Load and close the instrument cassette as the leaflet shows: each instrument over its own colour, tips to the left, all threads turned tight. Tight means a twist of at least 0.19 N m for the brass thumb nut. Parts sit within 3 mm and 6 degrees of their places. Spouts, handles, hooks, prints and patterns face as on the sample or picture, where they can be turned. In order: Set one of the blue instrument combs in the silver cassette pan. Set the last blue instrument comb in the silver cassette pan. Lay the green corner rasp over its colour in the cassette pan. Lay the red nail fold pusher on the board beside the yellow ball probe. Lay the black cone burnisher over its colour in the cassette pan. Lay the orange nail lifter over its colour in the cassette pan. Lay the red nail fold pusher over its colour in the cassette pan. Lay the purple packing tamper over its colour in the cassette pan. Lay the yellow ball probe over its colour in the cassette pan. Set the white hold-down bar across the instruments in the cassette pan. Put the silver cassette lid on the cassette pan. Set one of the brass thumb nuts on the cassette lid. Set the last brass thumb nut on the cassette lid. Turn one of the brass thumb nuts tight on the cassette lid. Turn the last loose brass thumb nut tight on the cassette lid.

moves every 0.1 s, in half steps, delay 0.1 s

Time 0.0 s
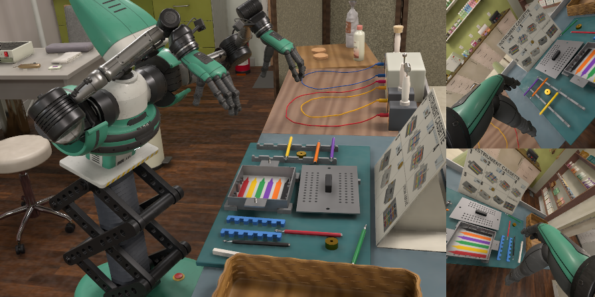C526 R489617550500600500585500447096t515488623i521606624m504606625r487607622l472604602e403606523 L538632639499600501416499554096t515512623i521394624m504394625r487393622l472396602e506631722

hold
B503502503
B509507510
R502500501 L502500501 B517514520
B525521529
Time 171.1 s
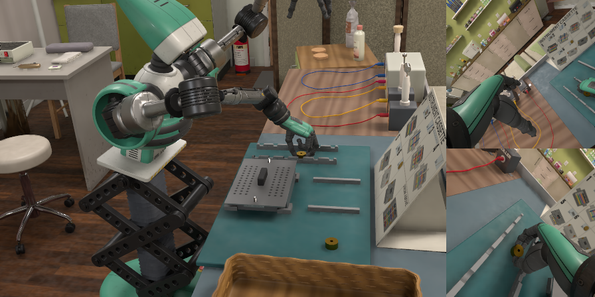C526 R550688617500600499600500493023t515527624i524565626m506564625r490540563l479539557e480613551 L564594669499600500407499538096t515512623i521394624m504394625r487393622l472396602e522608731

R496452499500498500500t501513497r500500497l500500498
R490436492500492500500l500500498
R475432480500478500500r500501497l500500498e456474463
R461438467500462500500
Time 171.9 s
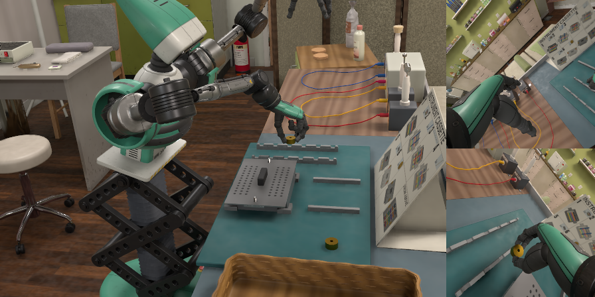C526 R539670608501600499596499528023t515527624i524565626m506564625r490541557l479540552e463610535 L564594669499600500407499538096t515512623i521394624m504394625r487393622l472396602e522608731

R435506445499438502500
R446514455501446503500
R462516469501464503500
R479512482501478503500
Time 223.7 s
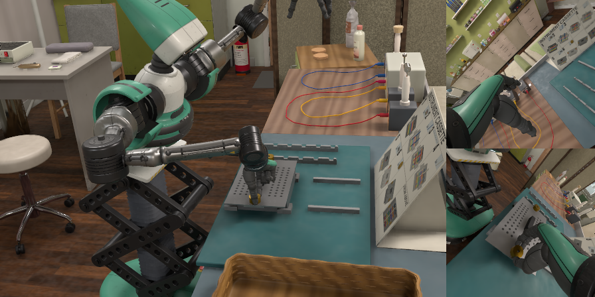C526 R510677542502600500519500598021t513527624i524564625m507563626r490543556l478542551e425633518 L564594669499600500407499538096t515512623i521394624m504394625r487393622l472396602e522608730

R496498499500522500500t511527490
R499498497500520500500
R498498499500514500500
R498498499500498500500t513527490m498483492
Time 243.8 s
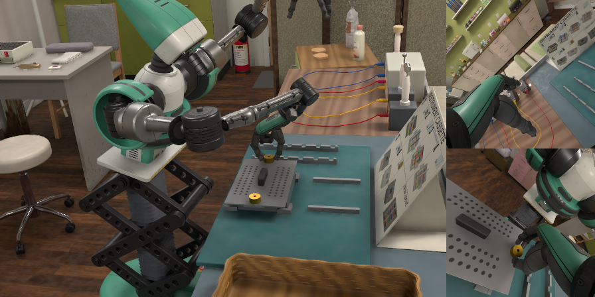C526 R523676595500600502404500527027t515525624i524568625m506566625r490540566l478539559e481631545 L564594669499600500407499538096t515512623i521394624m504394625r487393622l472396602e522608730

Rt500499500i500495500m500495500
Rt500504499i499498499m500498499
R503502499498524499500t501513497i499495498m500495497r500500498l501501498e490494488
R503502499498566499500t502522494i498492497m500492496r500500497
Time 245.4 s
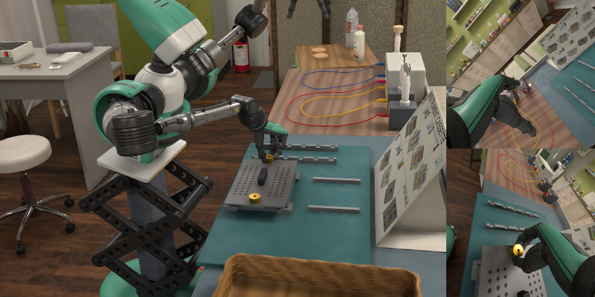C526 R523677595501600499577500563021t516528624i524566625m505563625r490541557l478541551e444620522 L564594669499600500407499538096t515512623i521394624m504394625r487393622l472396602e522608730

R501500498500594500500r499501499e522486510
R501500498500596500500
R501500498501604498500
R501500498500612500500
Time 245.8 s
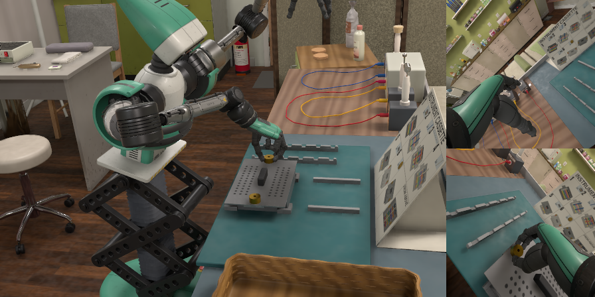C526 R523677594500600500600500504021t516528624i524566625m505563625r490542556l478542551e447616524 L564594669499600500407499538096t515512623i521394624m504394625r487393622l472396602e522608730

R501500498500618500500e595462566
R501500498500620500500t499516495i499492498m500493497
R500500500498620499500t500506498i500498499m500498499e594478583
R500500500499604502500t500501500i500501500m500501500e571480574
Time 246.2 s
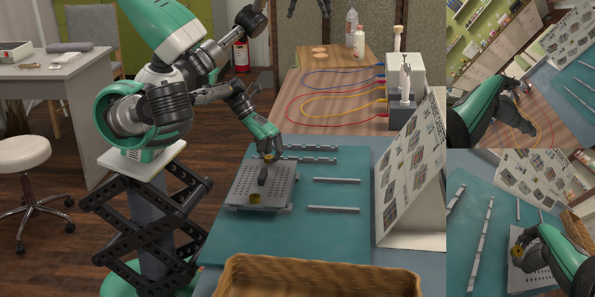C526 R523677594500600500572500431022t515526624i524565625m505562625r490542556l478542551e464610536 L564594669499600500407499538096t515512623i521394624m504394625r487393622l472396602e522608730

R500500500499528502500t501500500i500503500m500502500
R501500498499446502500t501500500i500503500m500502500e462492469
R499500497500396500500t501499500i500503500m500503500
R499500497500384500500t500497499i500505500m500507500r500499501l500499501
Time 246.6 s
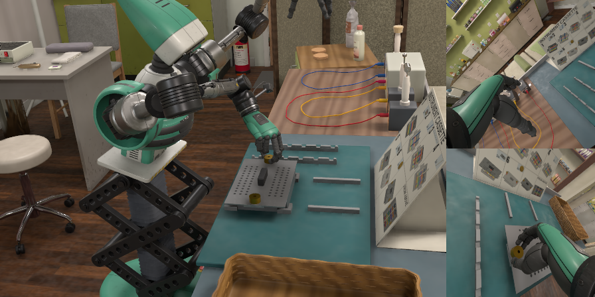C526 R523677594500600499569500427028t516523625i524567625m505565625r490542556l478542551e469607542 L564594669499600500407499538096t515512623i521394624m504394625r487393622l472396602e522608730

R498502499499380502500t499497499m500507500r500497503e404538423
R500502500501380503500t499497500m501505500r500499506l501498505
R501500503502388501500t499499500r500499505l501499504e418540449
R502498501503396499500l501498504
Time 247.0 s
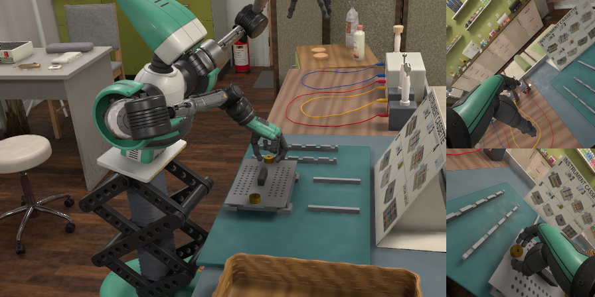C526 R523677594499600498600501499036t516520624i524572625m506572625r490540560l478540554e452613527 L564594669499600500407499538096t515512623i521394624m504394625r487393622l472396602e522608730

R502498501503402499500t499501500r500500502l500499504
R502498501503406499500r500500502l500500504
R501498503503406499500r500500502
R503498503502402501500r500500502e524562494
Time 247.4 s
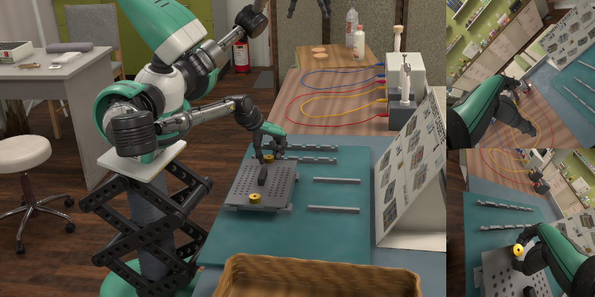C526 R523677594501600498579500562036t515521624i524572625m506572625r490540564l478539559e444620522 L564594669499600500407499538096t515512623i521394624m504394625r487393622l472396602e522608730

R503498503502396501500r500500502e547572504
R501500503504390501500
R499498502502386501500
R499500502500384500500e587520542
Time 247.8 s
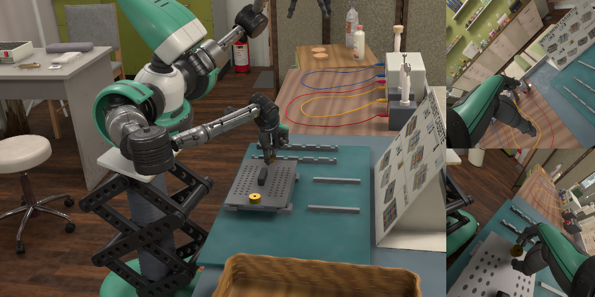C526 R524677595501600500518500598036t515521624i524572625m506572625r490540566l478539560e452632523 L564594668499600500407499538096t515512623i521394624m504394625r487393622l472396602e522608730

R499500502500382500500
R499500502500382500500e592502563
R499500502500382500500t500501500m500499500e586486569
R499500502498382499500t500504500i500496500m500496500
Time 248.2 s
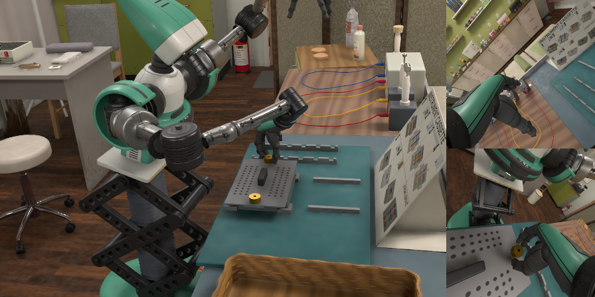C526 R523677595501600502441499581036t515521624i524572625m506572625r490540566l478539560e469635533 L564594669499600500407499538096t515512623i521394624m504394625r487393622l472396602e522608730

R497500501498384499500e565472568
R500500500496418499500t500504500m500496500
R501498498496462499500t500503500i500496500m500496500e517476523
Rt500503500m500496500
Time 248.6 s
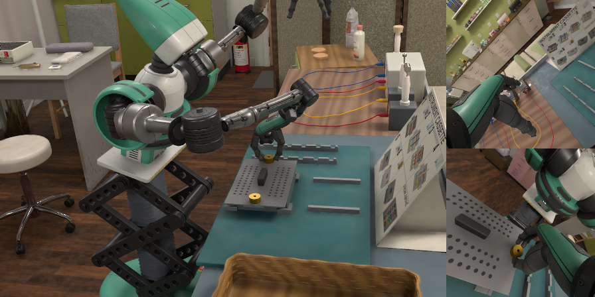C526 R523677596500600502404500528028t515525624i524568625m506567625r490540566l478539560e481631545 L564594669499600500407499538096t515512623i521394624m504394625r487393622l472396602e522608730

Rt500503500i500499500m500496500
Rt500501500m500499500
R500500500498516499500t501510498i499496499m500497499r500500499l501500499
R501500498500558500500t502516496i499492498m500494497r500500497l501500497
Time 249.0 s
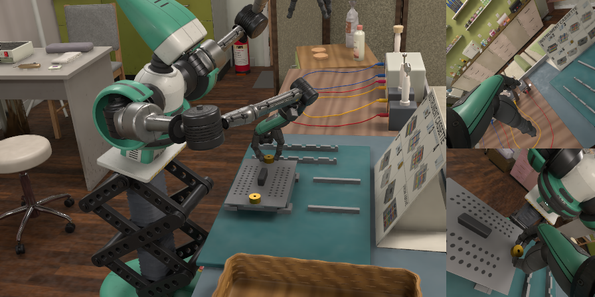C526 R523677595501600502404500527025t515526624i524567625m506565625r490540566l478539559e481630545 L564594669499600500407499538096t515512623i521394624m504394625r487393622l472396602e522608730

R501500498500594500500t501513497i499494499e451502446
R501500498500614500500t501514496i499493498r500500497
R501500498500618500500t501516495i499492498m499493497r500500497l501500498e422494434
R501500498501620498500t502518495i499491498m499492497l501500498
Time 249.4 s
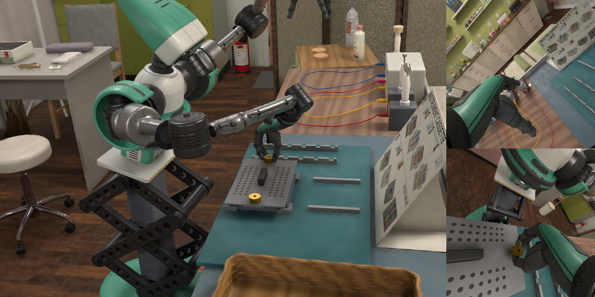C526 R523677595501600500439500579022t515528624i524566625m506565625r490540562l479539557e473630537 L564594669499600500407499538096t515512623i521394624m504394625r487393622l472396602e522609730

R501500498501618498500t502520494i498490497m500491497r500500497l500500498e405488440
R499500497501618498500i498489497r500501497l500500498
R501500498503616499500t502521493i498488496m500489496l500500498e412474462
R501500498503608499500i499488497r500501498l500501498
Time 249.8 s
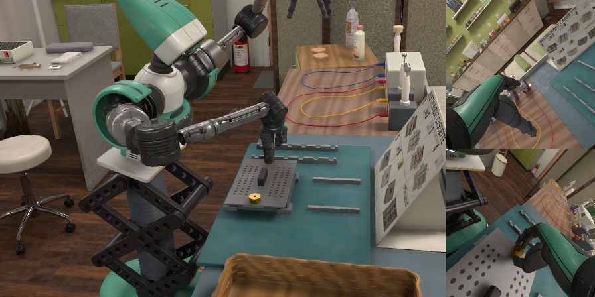C526 R523677595501600499516501599022t515528624i524566625m507565625r490540559l479540554e456628525 L564594669499600500407499538096t515512623i521394624m504394625r487393622l472396602e522608730

R501500498501602498500e445454489
R499500497500596500500
R499500497500592500500r500501499l500501499e476448506
R501500498500592500500
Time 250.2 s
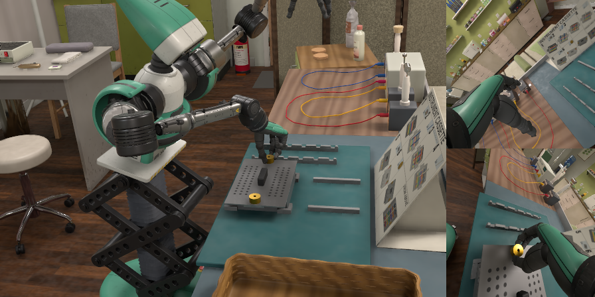C526 R523677595501600499575500566021t516528624i525566625m506564625r490541558l478541552e444620522 L564594669499600500407499538096t515512623i521394624m504394625r487393622l472396602e522608730

R500500500500594500500e518486509
R501500498500596500500r500501499l500501499
R501500498500602500500
R501500498498610499500
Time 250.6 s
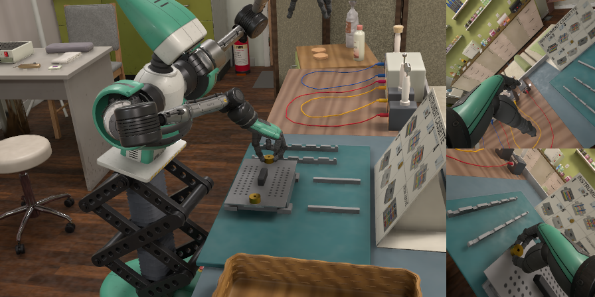C526 R523677594500600500600500507021t516528624i525566625m506564625r490542556l478542551e446616524 L564594669499600500407499538096t515512623i521394624m504394625r487393622l472396602e522608730

R500500500498618499500e594460564
R500500500500620500500t500518494i498490497m499492497
R501500498500620500500t500508498i499496499m500497499e592476582
R501500498500614500500t500501500i500501500m500501500
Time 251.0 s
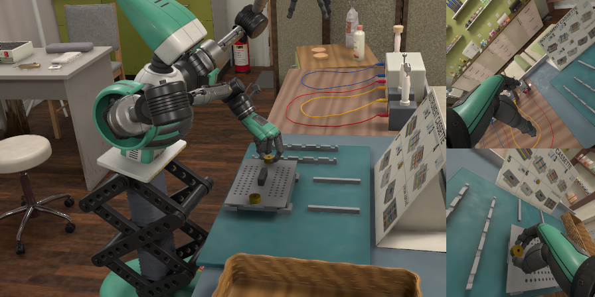C526 R523677594500600500575500434022t516527624i524565625m506563625r490542556l478542551e463610536 L564594669499600500407499538096t515512623i521394624m504394625r487393622l472396602e522608730

R501500498498546499500t501500500i500502500m500502500
R501500498499458502500t501500500i500503500m500503500e475502476
R499500497501400503500t501500499i500503500m500503500
R499500497501384503500t500498499i500505500m500505500r500500501e413520424
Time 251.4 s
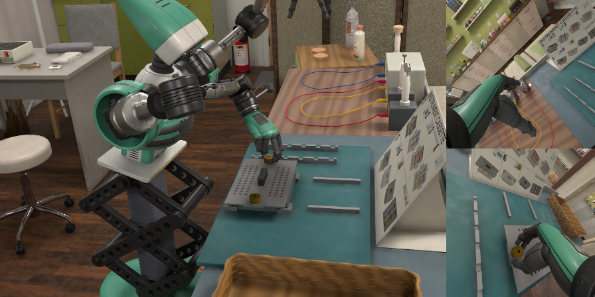C526 R523677594500600499558499419027t516524624i524567625m506565625r490542556l478542551e470609542 L565594669499600500407499538096t515512623i521394624m504394625r487393622l472396602e522608730

R498502499500380500500t499497499m500506500r500498503l500500503
R502500501500380500500t498497500r500498506l500499504e403536433
R500500500500386500500r500499504l501497506
R502498501503394499500t499500501r500500503l501498503
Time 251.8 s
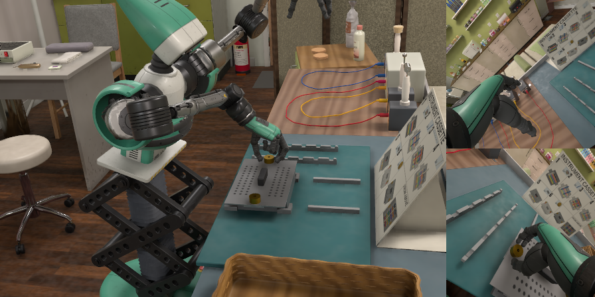C526 R523678594499600498600501495036t515521624i524572625m506572625r490540560l478541554e453614528 L564594669499600500407499538096t515512623i521394624m504394625r487393622l472396602e522608730

R500498500503398499500r500500502l500500502
R502498501503402499500l500500502
R504498501503404499500i499500500r500500502
R503498503504400499500m500500501r500500502e521560495
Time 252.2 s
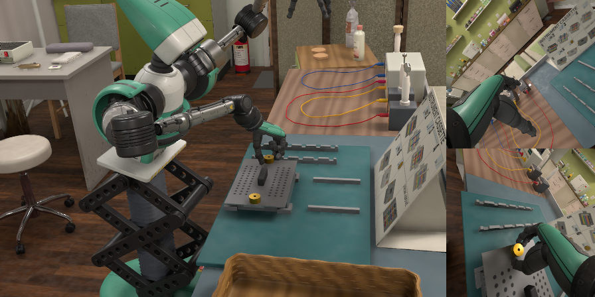C526 R523677594500600498580501560036t515521625i524572625m506572625r490540563l478540558e444621522 L564594669499600500407499538096t515512623i521394624m504394625r487393622l472396602e522608730

R501498503504396501500r500500502l500500501
R500500500502390501500r500500502
R502496501500386500500
R501498503502382501500l501499501
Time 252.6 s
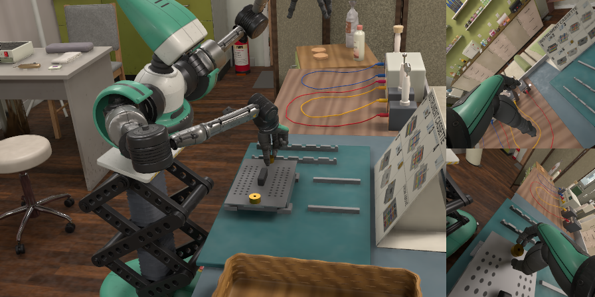C526 R523677594501600499520500598036t515521625i523572625m506572626r490540565l478540559e451631523 L564594668499600500407499538096t515512623i521394624m504394625r487393622l472396602e522608730

R501500504502382501500e592516552
R499500502500382500500
R499500502498382499500t500502500m500498500e583490566
R499500502498382499500t500506500i500496500m500494500
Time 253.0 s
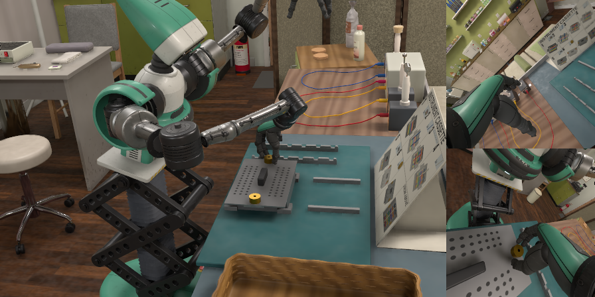C526 R523677595501600502443499582035t515521625i523572625m506572626r490540566l479539560e468635532 L564594669499600500407499538096t515512623i521394624m504394625r487393622l472396602e522608730

R499500502498384499500e565480568
R499500502497416501500t500505500i500496500m500494500
R500498500498458499500t500500499i500496500m500494499e520482526
Ri500496500m500494499
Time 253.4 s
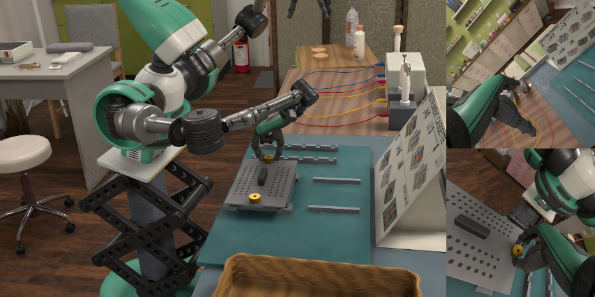C526 R523677596500600502404499528026t515526625i523568625m506565626r490540566l479539560e481632545 L564594669499600500407499538096t515512623i521394624m504394625r487393622l472396602e522608730

Rt500502499i501500500m500499499
Rt500512498i500497499m500496498r500500499l500500499
R501500498498514499500t501521495i499493498m500492497r500500497l500500497
R501500498498554499500t502524493i498490497m500489496l501500497
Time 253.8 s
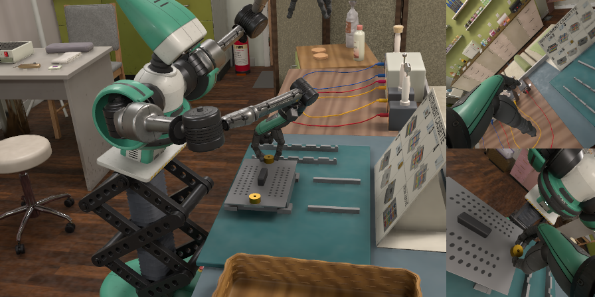C526 R523677595501600502404500527023t515527624i524566625m506564625r490540565l479539559e481631545 L564594669499600500407499538096t515512623i521394624m504394625r487393622l472396602e522608730

R499500497500592500500t502518495i499492498m500490496r500500497e453502447
R499500497500612500500t502515496i499493498m499491497r500500497l501501497
R501500498500616500500t502518495i499492498m499490496e421498431
R501500498500618500500t503520494i498491498m499489496r499500497l500500498
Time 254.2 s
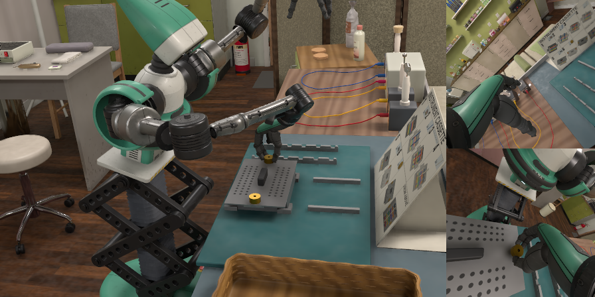C526 R524677595501600500437501578022t515528624i524566625m506564625r491540561l480539555e474631537 L564594669499600500407499538096t515512623i521394624m504394625r487393622l472396602e522608730

R499500497503620499500t503522493i498490497m500489495r499500497l500500498e407488441
R499500497501620498500l500500498
R499500497501618498500r500501498l500501498
R499500497501612498500t502521493r500501498e423470472
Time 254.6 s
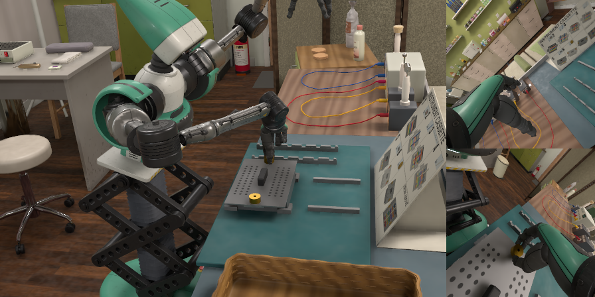C526 R524677595501600499514501599022t516528624i524566625m506564625r490540558l479540553e456629526 L564594669499600500407499538096t515512623i521394624m504394625r487393622l472396602e522608730

R501500498501606498500
R501500498501598498500r500501499l500501499
R501500498501594498500
R498500499501592498500
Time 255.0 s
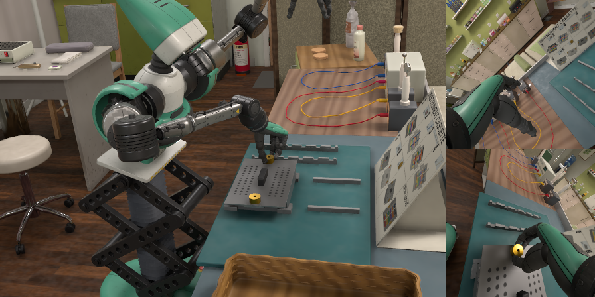C526 R523677594501600499575500566022t516528624i524566625m506564625r490541557l478541552e445623522 L564594669499600500407499538096t515512623i521394624m504394625r487393622l472396602e522608730

R500500500500594500500t501521493r500501499
R500500500500598500500
R500500500500606500500
R500500500501614498500
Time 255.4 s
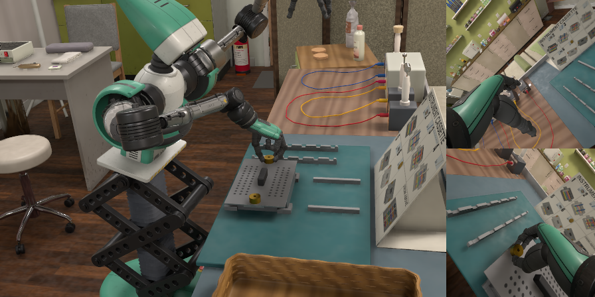C526 R523677594500600499600500506022t516528624i524566625m506564625r490542556l478541551e447618524 L564594669499600500407499538096t515512623i521394624m504394625r487393622l472396602e522608730

R501500498501618498500e595468562
R501500498500620500500t500517495i499492498m500492497r500501500e597464578
R502500501499620502500t500507498i500497499m500497499e592464586
R500500500499610502500t500501500i500501500m500501500r500499500e573468581
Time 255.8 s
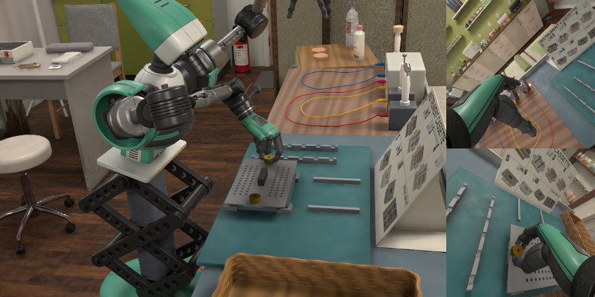C526 R523677594500600500573500432022t516527624i524565625m506563625r490543556l478541551e464612535 L564594669499600500407499538096t515512623i521394624m504394625r487393622l472396602e522608730

R500498500500538500500t501500500i500502500m500502500r500499500e520466539
R501500498500452500500t501500500i500503500m500502500
R501498496500396500500t501499500i500503500m500503500
R499502497499382502500t501497499i500505500m500506500r500500501l500500501
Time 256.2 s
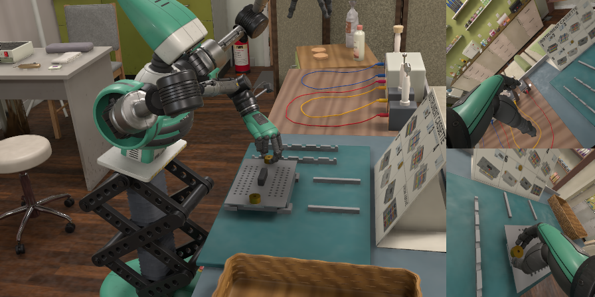C526 R523677594500600499567499426028t516524625i524568625m506566625r490542556l478541551e469606542 L564594669499600500407499538096t515512623i521394624m504394625r487393622l472396602e522608730

R501502498499382502500m500506500r500500503l500500503
R502502501502382501500t499498500r500499504l500499503
R499500502502388501500r500499507l501498505e416540449
R499498502503394499500l500499503
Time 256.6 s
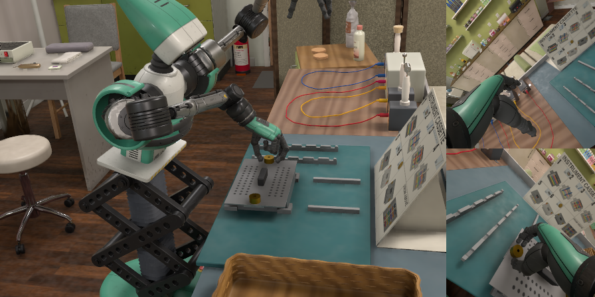C526 R523678594500600499600500497035t516521624i524572625m506572625r491541560l478541554e453614527 L564594669499600500407499538096t515512623i521394624m504394625r487393622l472396602e522608730

R502498501503402499500r500499504l500500503
R502498501503406499500l500500502
R504498501503408499500r500500502l501499503
R503498503502404501500e525560496
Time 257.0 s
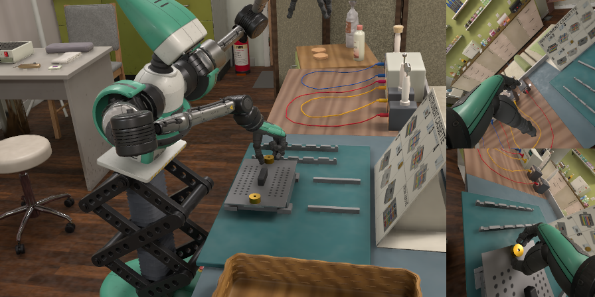C526 R523677595501600498580500560036t516521624i524572625m506572625r491540565l478540558e444620522 L564594669499600500407499538096t515512623i521394624m504394625r487393622l472396602e522608730

R501498503502398501500e545572504
R500500500502390501500
R500500500502384501500
R501498503500382500500
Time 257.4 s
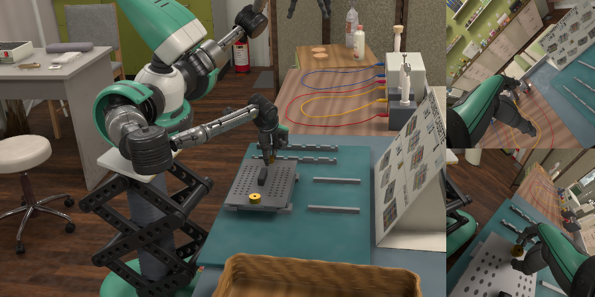C526 R524677595501600500520500598036t516521624i524572625m506572625r491540566l479539560e451632523 L564594669499600501407499538096t515512623i521394624m504394625r487393622l472396602e522608730

R499500504500382500500e592512552
R499500504500382500500
R499500502498382499500t499501500m500499500e584488567
R500500500498382499500t499505500i500497500m500495500
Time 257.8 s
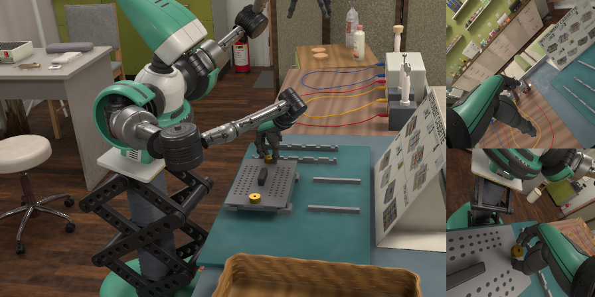C526 R523677595501600502443499582036t516521624i524572625m506572625r491540566l479539560e468635532 L564594669499600500407499538096t515512623i521394624m504394625r487393622l472396602e522608730

R498500499498382499500e563470567
R498500499497414501500t500505500i500497500m500495500e543468552
R500498500496458501500t500504500i500497500m500495500
Rt500499500i500497501m500495500
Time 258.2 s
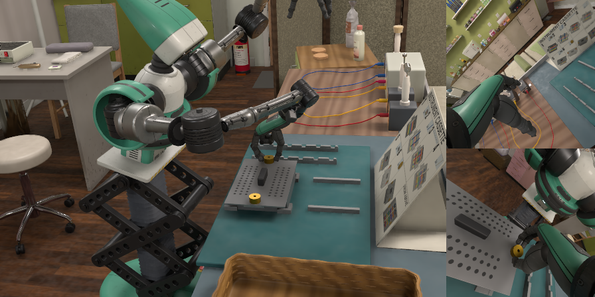C526 R523677595500600503404499528027t515525625i524569625m506566625r491540566l479539560e480631544 L564594669499600500407499538096t515512623i521394624m504394625r487393622l472396602e522608730

Ri500497501m500495500
Ri500496500m500501500
R501500498498514499500i500494500
R501500498499552497500t500503499i500498499m500498499
